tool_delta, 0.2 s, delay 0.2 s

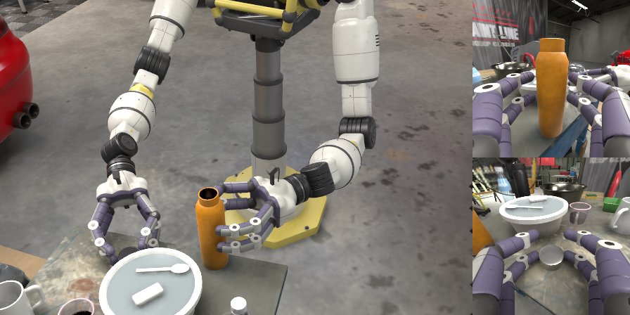R -334 960 924, 19 34 -92, -98 1 -20, 58, tips 29 -41 234, 29 42 235, -29 43 235, -29 -43 235. L -96 877 921, -86 -1 -52, -52 0 86, 80, tips 29 52 235, 29 -53 234, -29 -53 234, -29 53 234. Camera 1010, -3 59 81, 100 5 0

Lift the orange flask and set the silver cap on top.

R499501501499499500452t500520494i500471491m500470491r500531491 L500500500500500500486t500492500i500508500m500508500r500492500
